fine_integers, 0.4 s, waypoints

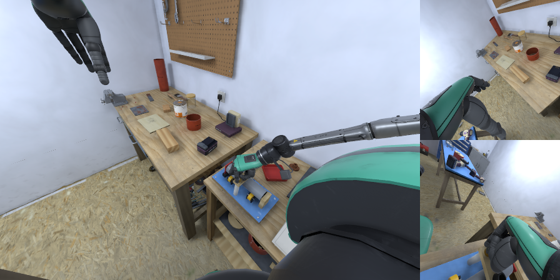R 319 -312 139, 8 15 -99, 53 83 17, 0, tips 21 43 81, 18 45 124, 7 44 74, -10 40 66, -22 39 60. L 496 -8 544, 0 0 -100, -100 0 0, 96, tips 15 12 123, 21 -106 124, 4 -106 125, -13 -107 122, -28 -104 102. Base. Head -30 38. Camera 77 -44 623, 68 -39 -62, -50 -87 0
31867,-31249,13931,8612,29706,2605,0,2129,4330,8052,1762,4530,12366,663,4380,7410,-1034,3974,6606,-2216,3882,5964,49567,-796,54442,-22208,22205,33,9600,1510,1199,12309,2108,-10567,12423,399,-10622,12529,-1252,-10688,12155,-2813,-10439,10221,0,0,0,-5237,6652

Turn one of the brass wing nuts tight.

32013,-36840,17235,8621,29634,2585,0,2137,4381,8000,1630,5518,12601,666,4380,7401,-1033,3976,6594,-2209,3883,5957,49717,-686,54361,-22219,22215,1,9600,1510,1199,12309,2108,-10568,12423,399,-10622,12529,-1252,-10688,12155,-2813,-10439,10221,2,-13,8,-5247,6656
